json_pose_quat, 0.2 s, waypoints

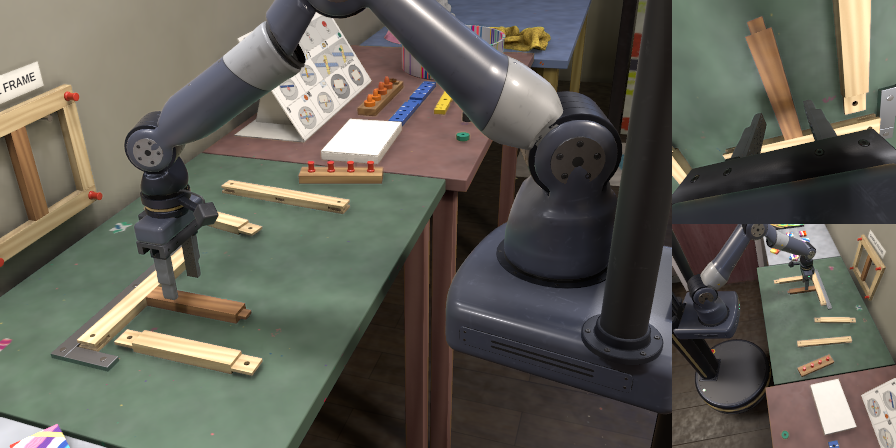R 551 248 51, 0 0 -100, -16 99 0, 53. Base. Camera -142 884 615, 48 -74 -47, -85 -52 -5
{"arm": {"position": [0.551, 0.248, 0.051], "rotation": [0.002, -0.083, 0.997, -0.001], "gripper": 0.053}, "base": [0.000, 0.000, 0.000]}

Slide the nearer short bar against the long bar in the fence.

{"arm": {"position": [0.532, 0.275, 0.064], "rotation": [0.001, -0.083, 0.997, -0.002]}}
